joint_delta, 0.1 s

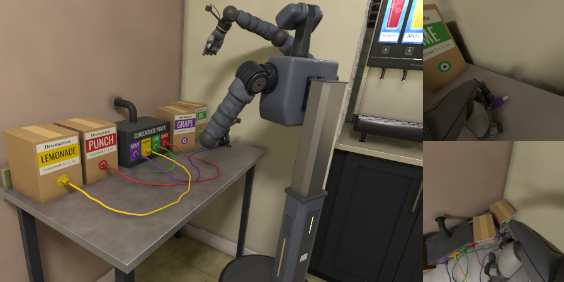R joints 126 -9 -83 70 97 -85 118, 453 228 544, -8 54 -84, 89 -34 -30, 16, tips 16 25 106, 17 68 108, 6 43 74, -10 40 66, -22 39 60. L joints 25 17 -52 89 18 -49 54, 521 -27 7, -4 -42 -91, -99 13 -2, 15, tips 17 -25 106, 18 -68 107, 6 -43 74, -9 -41 67, -21 -39 60. Torso joints 869. Base. Camera -729 903 523, 80 -52 -30, -52 -85 8

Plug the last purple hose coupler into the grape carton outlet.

R499497499494500500497499t500500500i500500500m500500500r500500500l501500500 L500511502497520503494501t500500500i499499501m500500500r499501499l500500499 B500500500
